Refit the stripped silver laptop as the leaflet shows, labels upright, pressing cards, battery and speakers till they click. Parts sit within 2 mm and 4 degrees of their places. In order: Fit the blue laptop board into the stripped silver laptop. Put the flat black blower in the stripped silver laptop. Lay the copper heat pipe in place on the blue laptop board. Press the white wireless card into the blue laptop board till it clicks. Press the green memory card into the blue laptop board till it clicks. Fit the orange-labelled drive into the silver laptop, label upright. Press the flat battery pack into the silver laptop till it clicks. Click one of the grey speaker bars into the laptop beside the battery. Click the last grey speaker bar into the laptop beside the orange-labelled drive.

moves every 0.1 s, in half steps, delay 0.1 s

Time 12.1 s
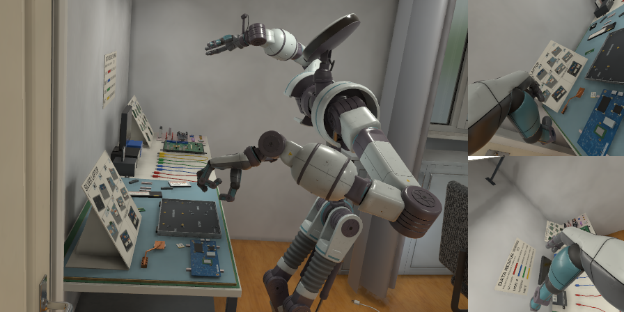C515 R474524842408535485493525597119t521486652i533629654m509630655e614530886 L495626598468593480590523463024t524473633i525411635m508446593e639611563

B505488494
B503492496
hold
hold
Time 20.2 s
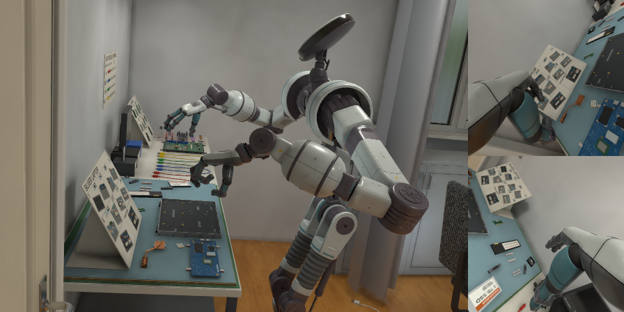C515 R450621798461592505428473437119t521486652i533629654m509630655e569614885 L489625605467592480589523462024t524473633i525411635m508446593e633611567

L513548498508490496500
L518566498511484493500
L520584497515476488500
L521594495518470485500
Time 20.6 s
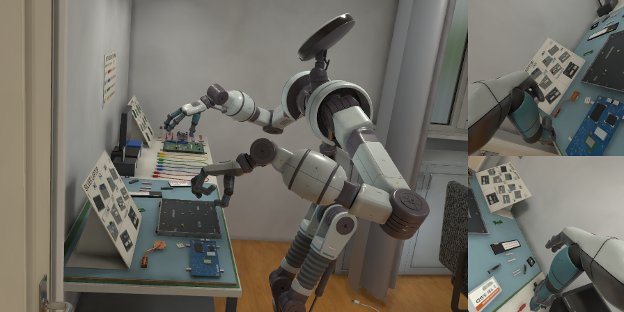C515 R450621798461592505428473437119t521486652i533629654m509630655e569614885 L492636604472595483593522470024t524473633i525411635m508446593e636616570

L523598495521466482500
L523596495520466480500
L521590495518470479500
L517582495514474479500
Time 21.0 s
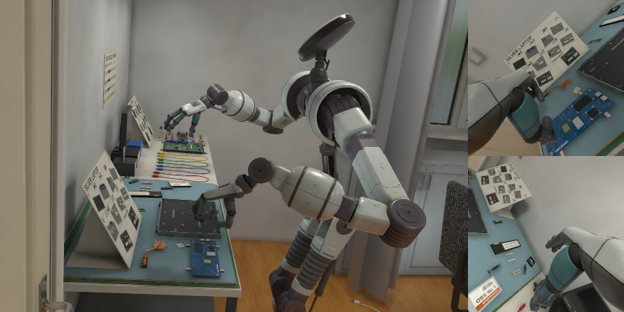C515 R450620798461592505428473437119t521486652i533629654m509630655e569614885 L497656604488599493599512495024t524473633i525411635m508446593e639626577

L514572497510480484500
L511558498507486487500
L511542500505490493500
L507524498501494496500
